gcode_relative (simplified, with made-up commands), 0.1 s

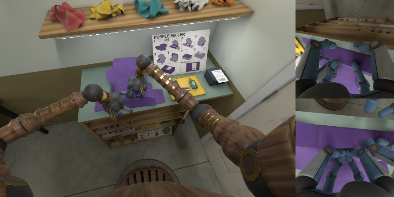R 621 20 879, -11 27 -96, 63 77 14, 3, tips 0 -8 174, 11 4 177, 0 14 178, -11 3 175. L 527 90 909, 22 -35 -91, -73 57 -39, 78, tips 0 50 179, 49 0 179, -1 -48 178, -53 -5 177. Base. Head -7 57. Camera 102 -8 1643, 54 -7 -84, -13 -99 0

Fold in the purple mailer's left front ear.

T1 G91 G1 X0.0 Y0.0 Z0.0 A0.0 B0.0 C0.0 S2.6
T2 G91 G1 X-11.0 Y-1.3 Z7.0 A0.0 B-0.3 C0.0 S84.0
T2 M100 (ring) 0.3 1.3 0.7
